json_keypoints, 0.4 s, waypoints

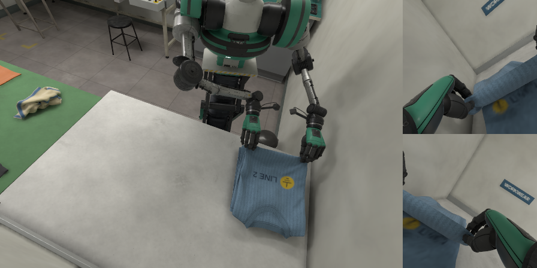R 414 121 165, 53 3 -85, 84 -13 52, 3, tips 20 41 124, 21 60 126, 4 57 125, -12 51 122, -27 53 109. L 449 335 167, 50 -13 -85, -85 13 -52, 1, tips 14 -43 122, 16 -61 126, 4 -59 126, -12 -52 122, -27 -53 109. Base. Camera 878 -121 856, -59 1 -81, -8 99 7
{"right": {"points": [350.7, 117.0, 266.4, 404.9, 122.4, 158.8, 423.9, 119.4, 170.7], "thumb": [19.8, 40.9, 123.8], "index": [20.9, 59.9, 126.3], "middle": [4.3, 57.2, 125.5], "ring": [-12.4, 51.3, 121.9], "little": [-27.3, 52.8, 109.1]}, "left": {"points": [388.3, 351.4, 269.1, 439.7, 336.7, 161.2, 457.8, 334.0, 172.2], "thumb": [13.5, -43.3, 122.3], "index": [16.4, -60.6, 126.0], "middle": [4.1, -58.9, 126.0], "ring": [-12.4, -52.1, 121.9], "little": [-27.2, -53.5, 109.3]}, "base": [0.0, 0.0, 0.000]}

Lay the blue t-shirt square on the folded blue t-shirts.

{"right": {"points": [333.4, 120.4, 244.4, 388.7, 125.8, 137.6, 405.5, 123.1, 148.0], "thumb": [17.0, 55.5, 117.8], "index": [20.5, 47.4, 121.7], "middle": [4.0, 50.8, 122.0], "ring": [-12.0, 52.1, 121.5], "little": [-27.2, 52.8, 109.1]}, "left": {"points": [370.8, 354.3, 247.1, 422.6, 339.5, 139.4, 439.5, 336.9, 149.8], "thumb": [19.2, -71.2, 107.5], "index": [20.0, -39.3, 117.3], "middle": [4.7, -48.0, 120.4], "ring": [-12.2, -51.9, 121.4], "little": [-27.1, -53.5, 109.4]}}
